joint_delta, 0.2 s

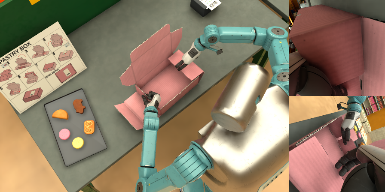R joints 68 46 -66 104 84 -57 -52, 513 -132 103, 33 2 -94, -7 100 0, 62, tips 15 11 124, 21 92 124, 4 84 125. L joints 18 33 -36 116 21 -35 -59, 520 119 48, 87 7 -50, -7 100 0, 0, tips 15 -38 124, 17 -49 125, 6 -45 63. Torso joints 267. Base. Camera -55 454 1527, 35 -20 -91, -61 -79 -6

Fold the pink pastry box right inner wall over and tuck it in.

R536479509464557433509501t500498500i500495501m500500501 L499500500499498504499500t503471486i506531481m500500500 B500500500
